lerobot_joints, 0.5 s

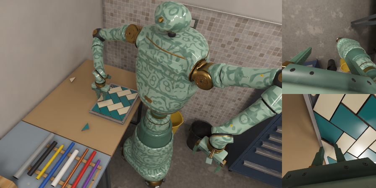R joints 27 71 -67 126 72 -81 -125, 261 -317 846, 0 0 -100, -44 90 0, 33. L joints 1 126 -46 138 93 -37 46, 212 441 997, 0 0 -100, -1 -100 0, 110. Torso joints 407. Base. Camera 771 495 1808, -54 -48 -69, -72 69 8
{"right_j1.pos": 26.5, "right_j2.pos": 71.3, "right_j3.pos": -66.8, "right_j4.pos": 125.6, "right_j5.pos": 71.6, "right_j6.pos": -81.3, "right_j7.pos": -125.0, "right_grip.pos": 30, "left_j1.pos": 1.5, "left_j2.pos": 125.7, "left_j3.pos": -46.2, "left_j4.pos": 137.6, "left_j5.pos": 92.6, "left_j6.pos": -37.1, "left_j7.pos": 45.7, "left_grip.pos": 100, "t1.pos": 406.9, "forward.pos": 0.0, "left.pos": 0.0, "turn_left.pos": 0.0}

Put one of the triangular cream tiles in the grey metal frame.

{"right_j1.pos": 26.3, "right_j2.pos": 74.1, "right_j3.pos": -65.7, "right_j4.pos": 122.8, "right_j5.pos": 78.5, "right_j6.pos": -73.6, "right_j7.pos": -134.6, "right_grip.pos": 20, "left_j1.pos": 1.5, "left_j2.pos": 125.7, "left_j3.pos": -46.2, "left_j4.pos": 137.6, "left_j5.pos": 92.7, "left_j6.pos": -37.1, "left_j7.pos": 45.7, "left_grip.pos": 100, "t1.pos": 406.9, "forward.pos": 0.1, "left.pos": 0.0, "turn_left.pos": 0.0}
